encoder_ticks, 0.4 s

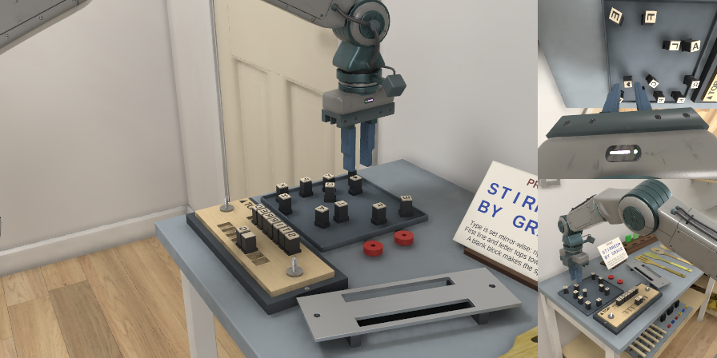R joints -19 62 -21 58 21 63 77, 724 116 64, -1 0 -100, -98 -22 1, 24. Torso joints 481. Base. Camera 283 -721 440, 30 87 -39, 94 -34 -5
1827,2758,1811,2708,2286,2767,2923,24,481,0,0,2048

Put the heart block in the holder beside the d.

1829,2783,1816,2713,2292,2738,2925,24,481,0,0,2048
